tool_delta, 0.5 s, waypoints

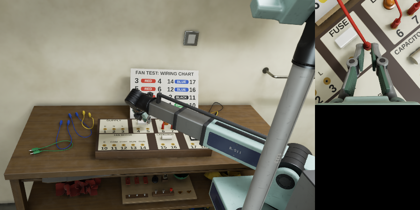R 14 773 1217, 29 81 51, 87 0 -49, 12. Base. Camera 884, 4 49 87, 100 -9 0

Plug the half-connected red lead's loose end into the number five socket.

R494501511500500500488 B500500500
